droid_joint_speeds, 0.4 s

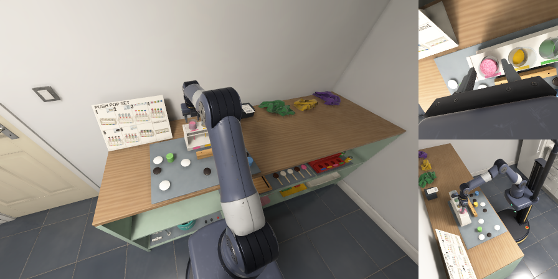R joints -3 49 52 0 63 2, 700 32 218, 27 1 -96, 1 -100 0, 59. Torso joints 576. Base. Head -17 46. Camera 19 131 743, 67 -20 -72, -28 -96 0

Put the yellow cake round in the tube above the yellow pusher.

[0.02, -0.09, 0.04, 0.01, 0.04, -0.02, 0.46, 0.000, 0.000, 0.000, 0.000, 0.00, 0.00]
